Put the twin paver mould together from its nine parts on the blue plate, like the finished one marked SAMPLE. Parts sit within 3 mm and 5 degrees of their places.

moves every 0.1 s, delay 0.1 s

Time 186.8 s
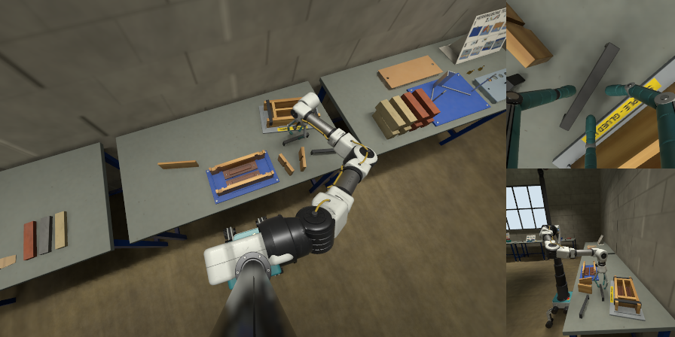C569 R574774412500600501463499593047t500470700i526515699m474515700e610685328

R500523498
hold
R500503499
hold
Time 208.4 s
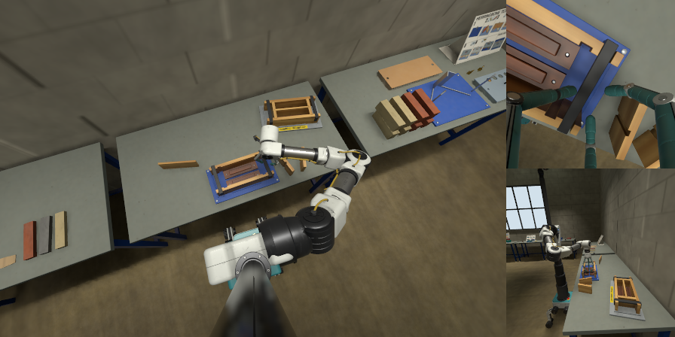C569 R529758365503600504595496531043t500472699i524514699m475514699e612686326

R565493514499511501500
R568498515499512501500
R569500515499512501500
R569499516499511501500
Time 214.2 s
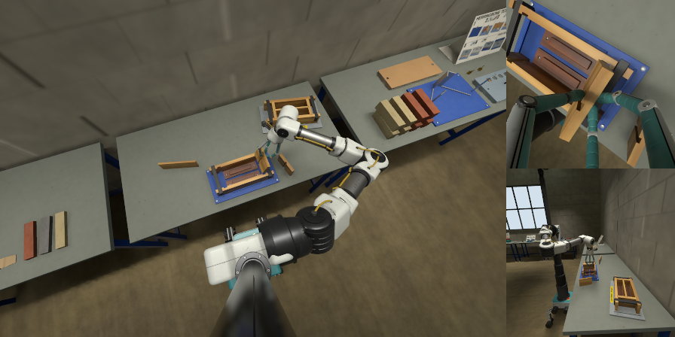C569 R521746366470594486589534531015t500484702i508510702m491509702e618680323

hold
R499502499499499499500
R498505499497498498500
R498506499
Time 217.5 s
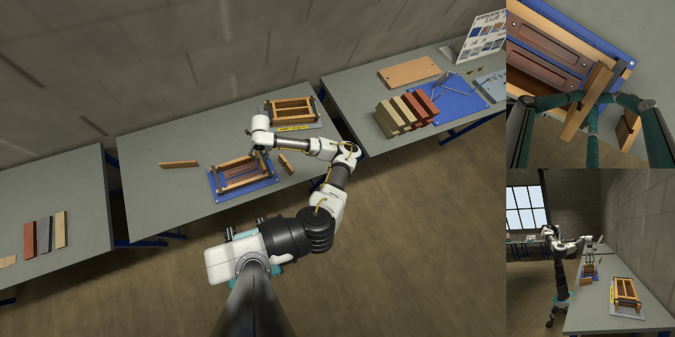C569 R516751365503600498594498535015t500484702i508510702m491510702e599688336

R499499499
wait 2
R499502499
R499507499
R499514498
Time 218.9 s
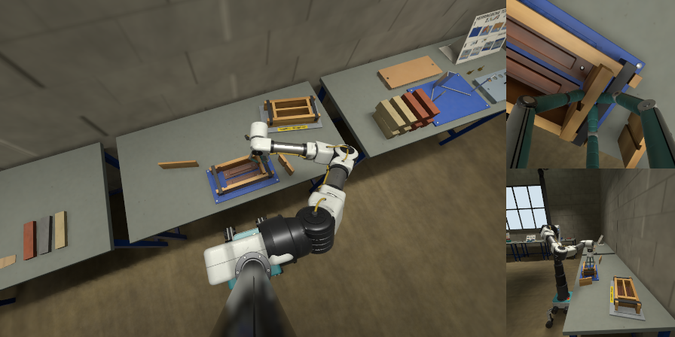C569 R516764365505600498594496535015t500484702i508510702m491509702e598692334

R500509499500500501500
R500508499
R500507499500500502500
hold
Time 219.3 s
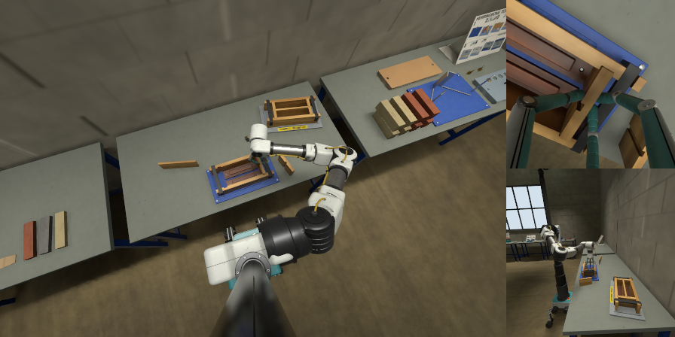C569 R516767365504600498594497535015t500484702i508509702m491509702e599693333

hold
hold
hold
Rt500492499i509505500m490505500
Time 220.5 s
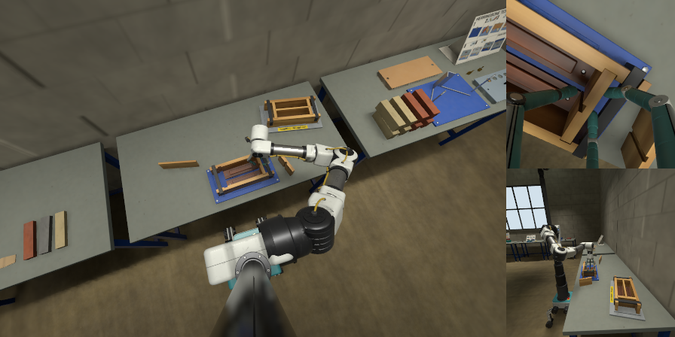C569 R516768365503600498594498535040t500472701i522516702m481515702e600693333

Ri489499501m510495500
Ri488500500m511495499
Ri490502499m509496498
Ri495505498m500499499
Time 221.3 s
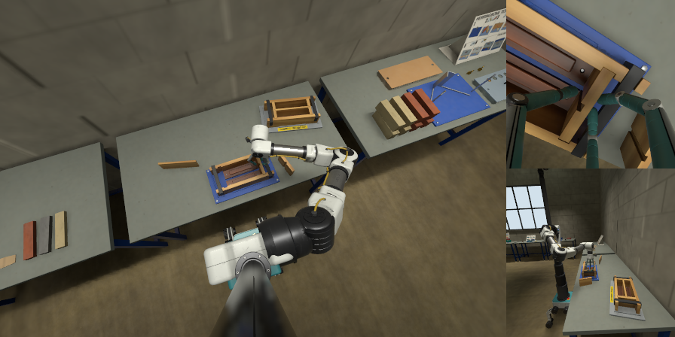C569 R516768364503600498594498535028t500472702i510512700m486512702e599693333

R514462501500498500500t500498500i500500502
R528460502500495501500t500497499i507501500m495501499
R547470503501492501500t500499499i510501499m490502499
R561484504501490502500t500502498i508500498m491501498
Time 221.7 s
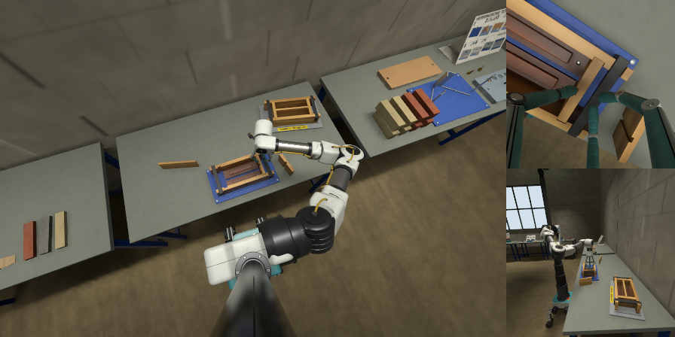C569 R523757365502600498592499539033t500470701i516513701m485512701e606687331

R570494506501489502500t500504499i503499499m496500499e555466463
R572499506501488502500t500505499i500499499m499499499e553464460
R566500506501489502500t500505500i500499500m500499500
R555501504501490501500t500504500
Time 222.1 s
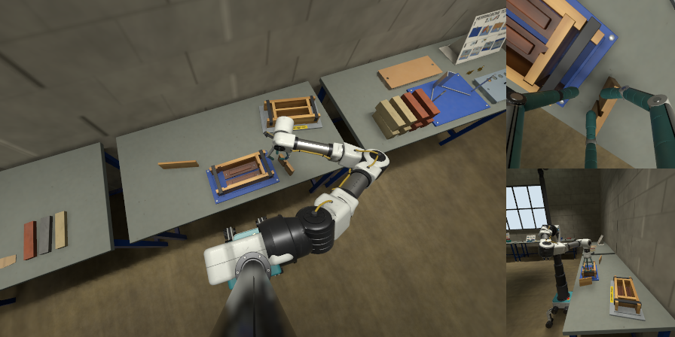C569 R545756368500600500587500550032t500476699i519512700m481511699e622677320

R536500502i500499500
R519499501501496500500t500501500
hold
hold
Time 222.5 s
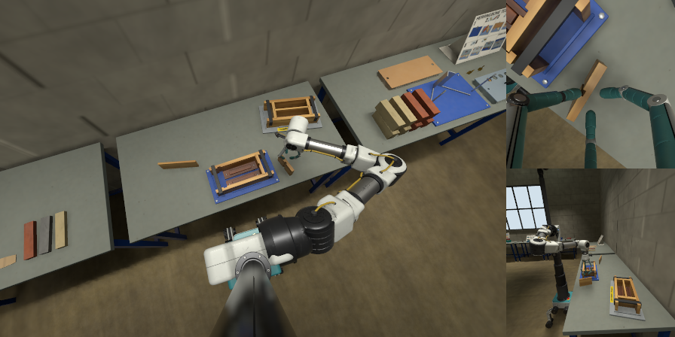C569 R554756369499600500584500555031t500478700i519511700m481511700e627672314

hold
hold
R499508498t500495500i505503500m495503500
R499518498t500492500i507504500m493504500
R499529497
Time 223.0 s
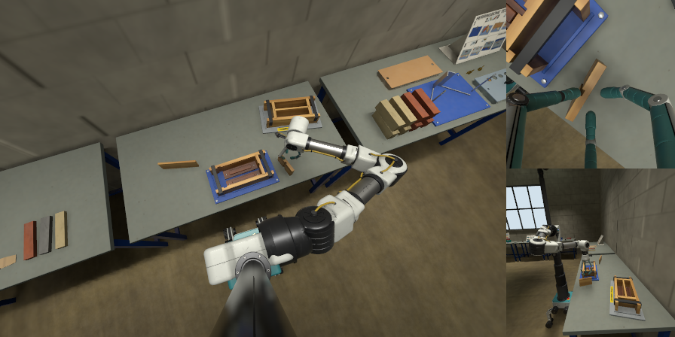C569 R554758369500600501584500555040t500473700i523513700m477514700e627673314

R499534498500501500500
R499533498
R499528498
R499518498
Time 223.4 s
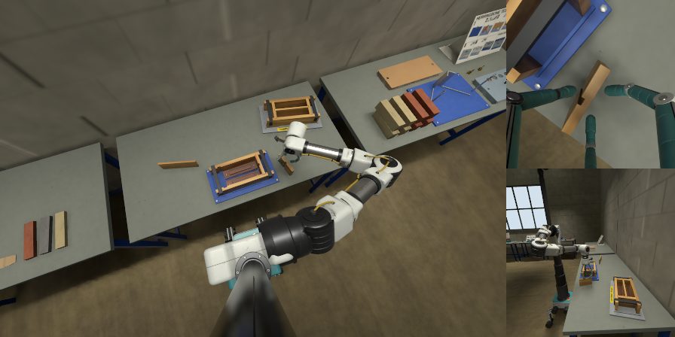C569 R554769368500600500584500554047t500470700i526515700m474515700e625677314

R499509498
hold
hold
hold
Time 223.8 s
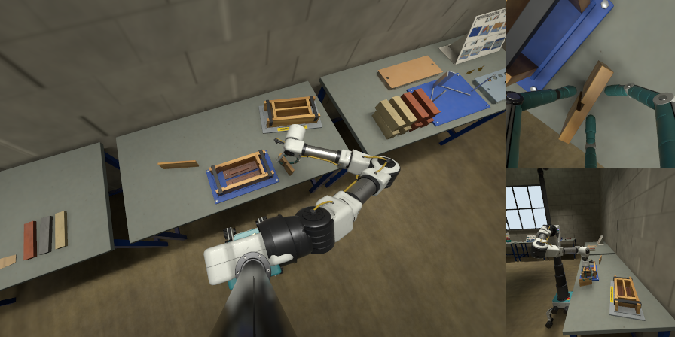C569 R554771368499600500584500554047t500470700i526515700m474515700e625678314

hold
Rt500507502i492495502m508496502
hold
Rt500509501i491495501m509495501
Rt500512499i488493498m511493499
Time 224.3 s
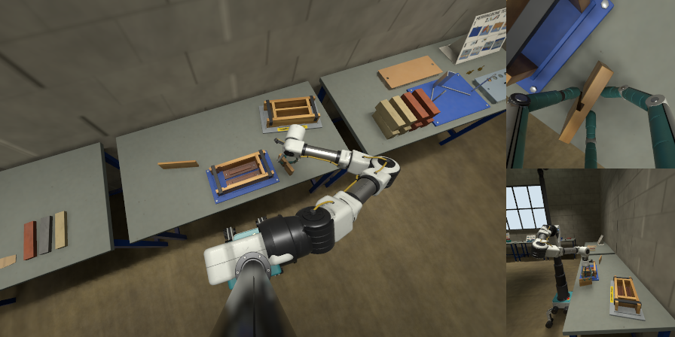C569 R554771368499600500584500554029t500478701i518510702m482511702e625678314

Rt500512499i488493498m511493498
Rt500512498i488492497m511492497
Rt500515497i489490497m511490497
Rt500517495i492489497m508491498
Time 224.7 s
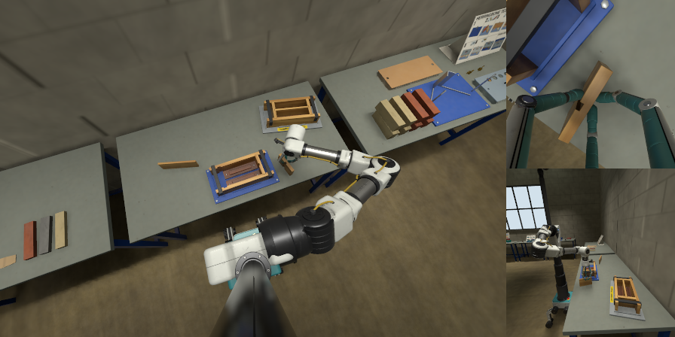C569 R554771368499600500584500554014t500482702i507508701m492508701e625678314

Rt500518494i496490498m503491499
Rt500518494i498490498m500492499
Rt500518494i499490498m499492499
hold
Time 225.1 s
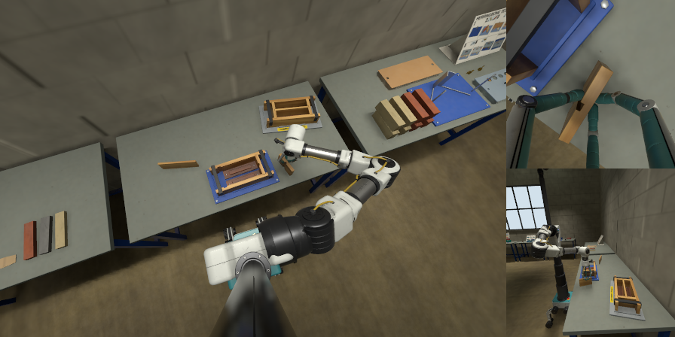C569 R554771368499600500584500554014t500484702i507509701m492509702e625678314

hold
R499486499
R499472499
R499452500
R498438499500499500500
R495431497499496500500
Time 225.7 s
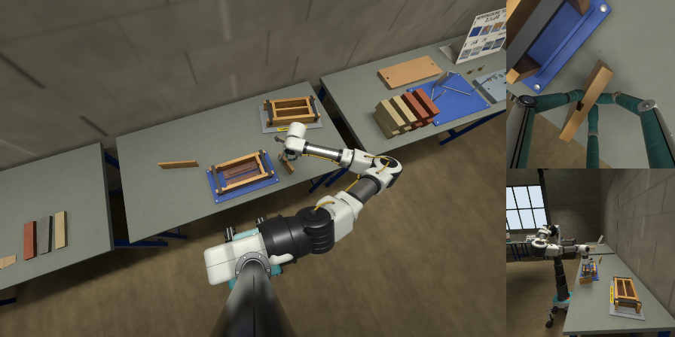C569 R554763368499600501584500554014t500484702i507509701m492509702e627674314

R489431495499491500500
R482446493498485501500e497486509
R476464491498480501500e493493512
R472481490497477501500
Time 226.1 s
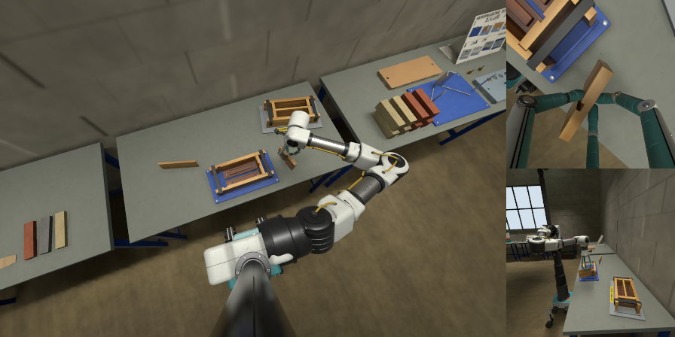C569 R550743367499600500578501563014t500484702i507509701m492509702e626669316

R471492490497475501500
R470497490497475502500
R470498490497474502500
R470498490497475502500
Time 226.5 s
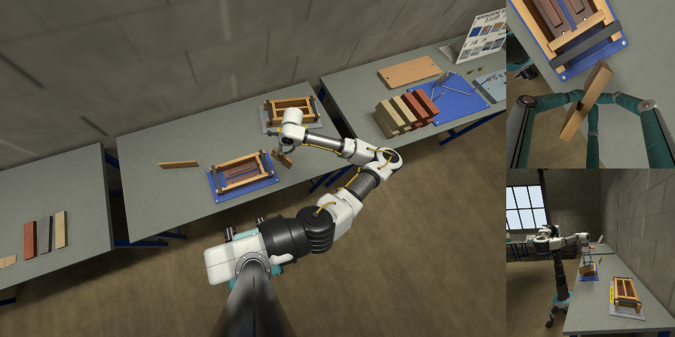C569 R541741364498600496559504581014t500484702i507509701m492509702e621672322

R469499489497475501500
R469499489497475501500
R469499489497475501500
R469499490497474501500
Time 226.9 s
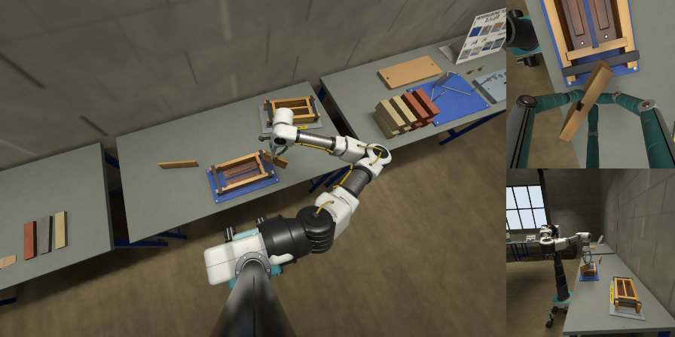C569 R532741361498600492534508594014t500484702i507509701m492509702e615676328

R469499490497474500500
R469499490497474500500
R469499489497475500500
R469499489497475500500
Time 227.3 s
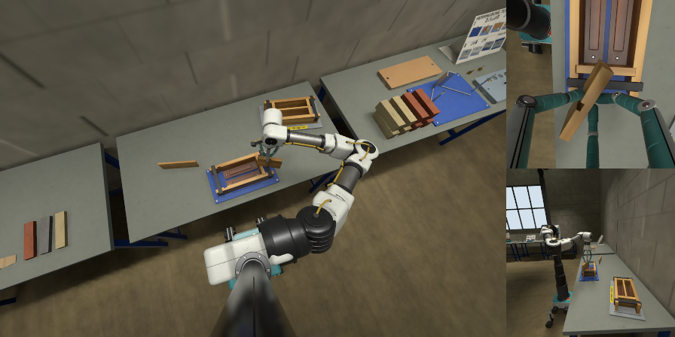C569 R523741358500599489506511599014t500484702i507509701m492509702e606679334

R469499489497475499500
R469499489497475499500e471500519
R468499489497475499500e471491521
R468499489498475499500e471489520
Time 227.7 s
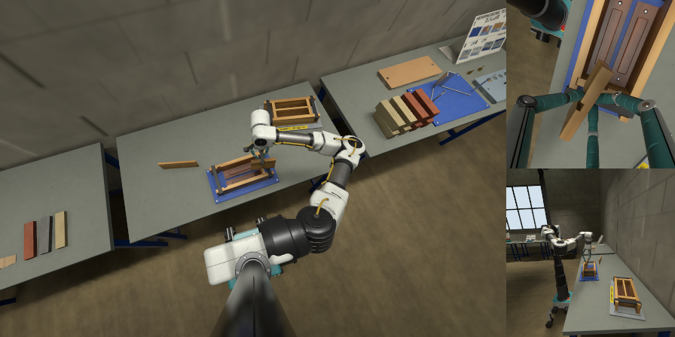C569 R514741355505599486479515597014t500484702i507509701m492509702e596680340

R469499489498475499500e470486520
R469499489498475499500e468486519
R469499489498474499500e467487518
R469499489498475498500e465483518
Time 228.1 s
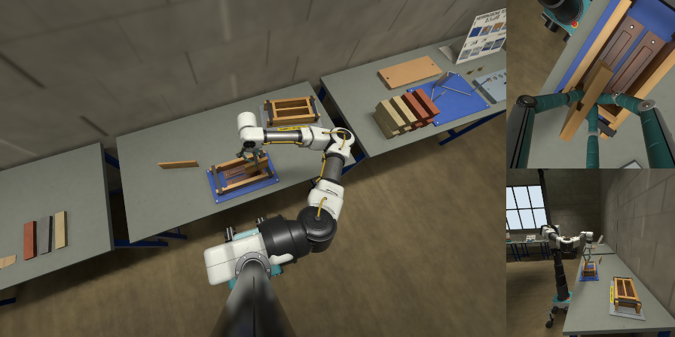C569 R504741352510598486454517587014t500484702i507509701m492509702e585675347

R469499488498475498500e463482517
R469499488498475498500e462484515
R469499488498475498500e461481514
R469499488498474498500e460483512
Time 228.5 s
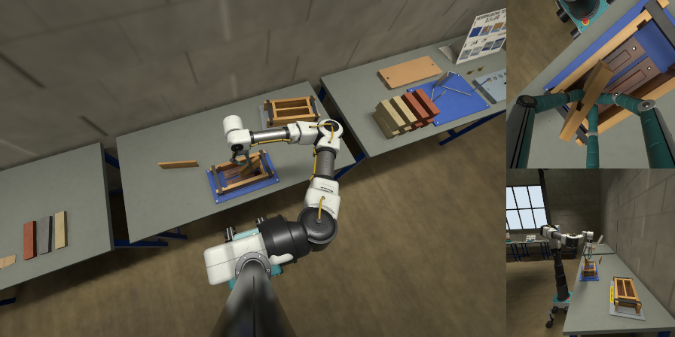C569 R495741349516598487432520571014t500484702i507509701m492509702e573670352

R469499489498475497500e460487510
R469499488499475497500e459490508
R469500488499475497500e457484507
R469500488499474498500e459482506
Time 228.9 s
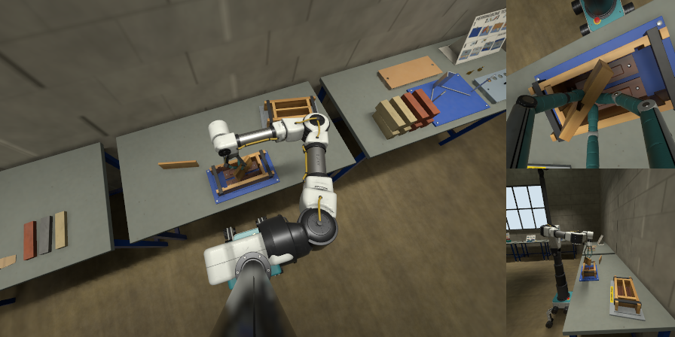C569 R486742346522597490416524549014t500484702i507509701m492509702e560666356

R469499488499475498500
R469499488500475497500
R469499487500475497500e459487500
R469499488500475497500e456482498
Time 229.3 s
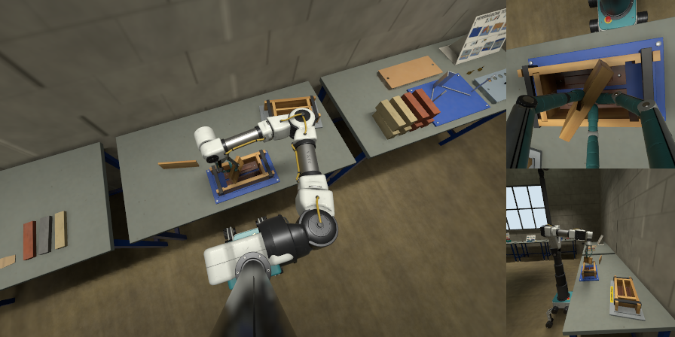C569 R477741343527596496407527524014t500484702i507509701m492509702e546661357

R469499487500474497500e459483497
R469500487500474497500e459489495
R470500487501474497500
R470500487501475497500
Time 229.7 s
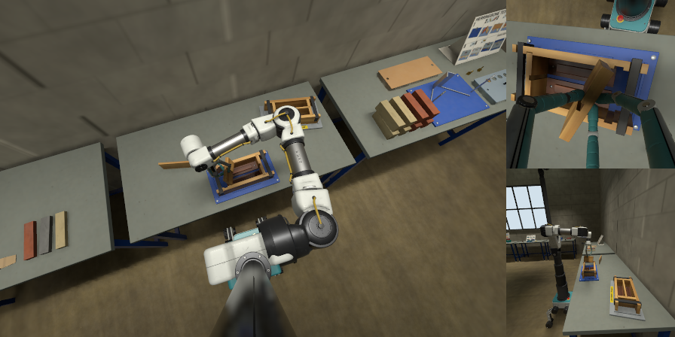C569 R468742340530595504405530497014t500484702i507509701m492509702e533658355

R471502488501476498500
R476507489501480498500
R482512492501485499500
R490511495
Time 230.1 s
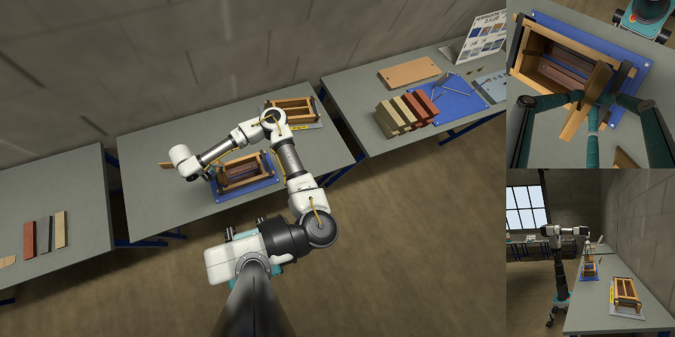C569 R460743337531594513409533474014t500484702i507509701m492509702e523658353

R495506497
hold
hold
R499499498
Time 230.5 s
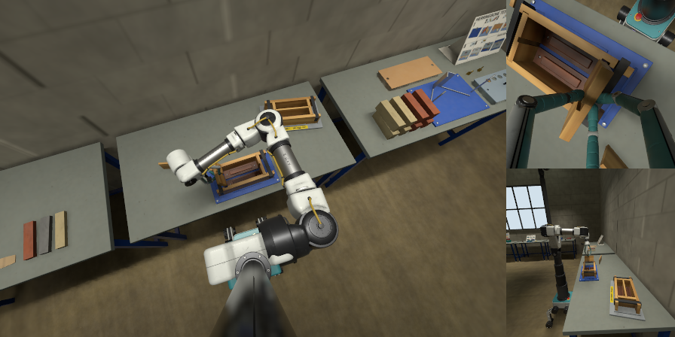C569 R458746337530594515411533469014t500484702i507509701m492509702e522659353

hold
R499500498
R500503497502499500500
R501506495504498500500
R502506495504498500500
hold
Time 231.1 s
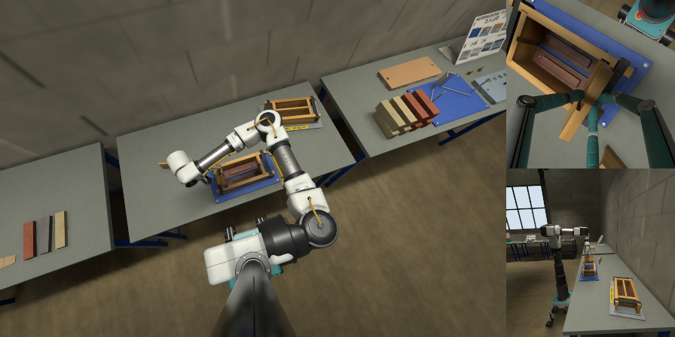C569 R459747336530594517411534469014t500484702i507509701m492509702e522660352

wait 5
R500499499
hold
hold
R499502499501500500500
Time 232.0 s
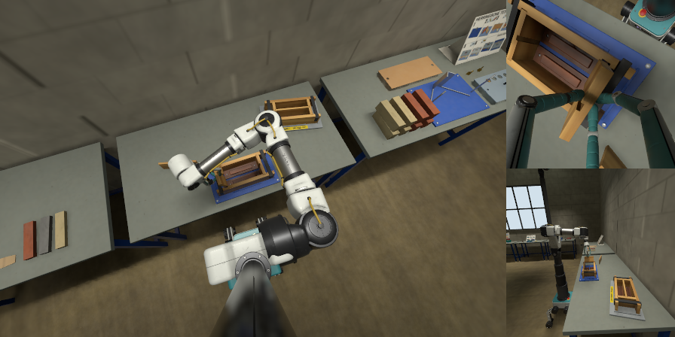C569 R459748336530594519411534469014t500484702i507509701m492509702e522660352

R499504499
R499504498
R500503498501500500500
R500501497
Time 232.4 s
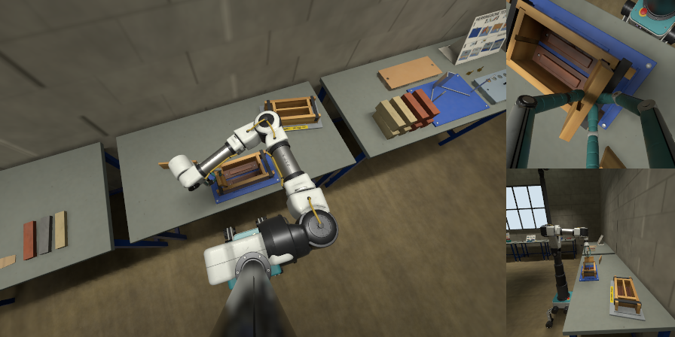C569 R459749336530594519411534469014t500484702i507509701m492509702e522661352

R500500496
R499500498499500500500
R498500499498500499500
R497500501497500499500
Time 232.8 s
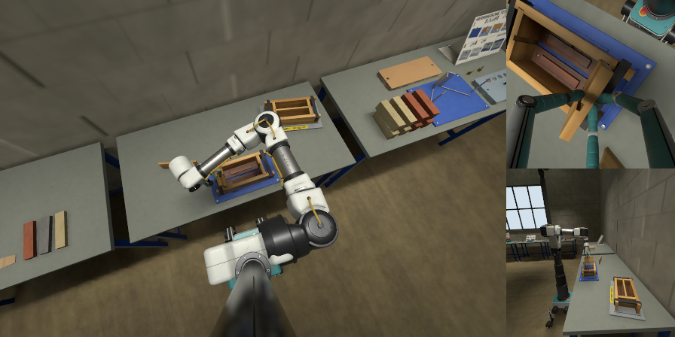C569 R459750336530594519411534469014t500484702i507509701m492509702e522661352

R496500500
hold
R497499499499500501500
R503498501498500506500
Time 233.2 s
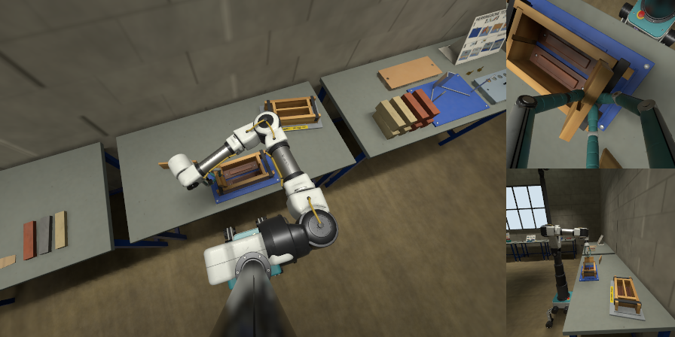C569 R458750336530594517412534468014t500484702i507509701m492509702e521662352

R509497503496500512500
R514497504494500517500
R518497505493500519500
R518498505493500520500
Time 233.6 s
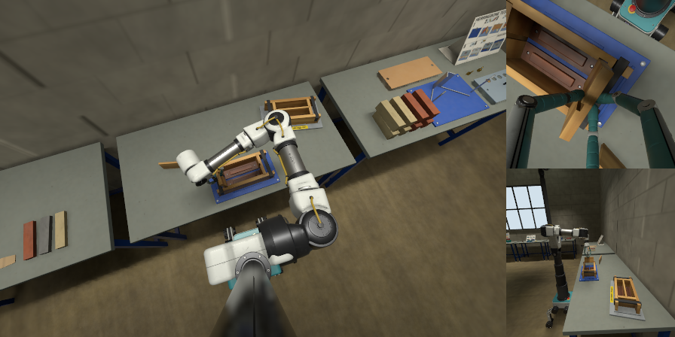C569 R461750337516598512408519467014t500484702i507509701m492509702e536663356

R517500505493500519500
R512502503495500514500
R507504501
R502504499
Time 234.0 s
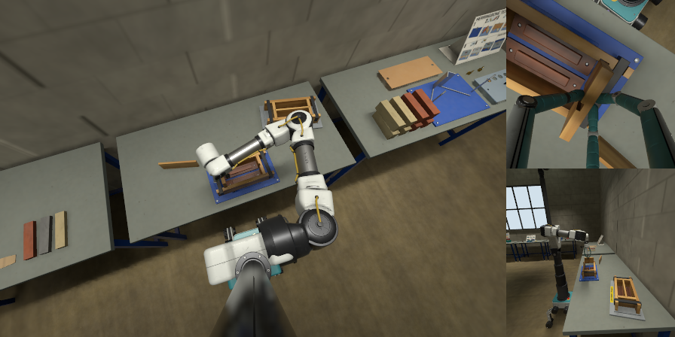C569 R464751338499600505406500466014t500484702i507509701m492509702e552666356

hold
hold
hold
hold
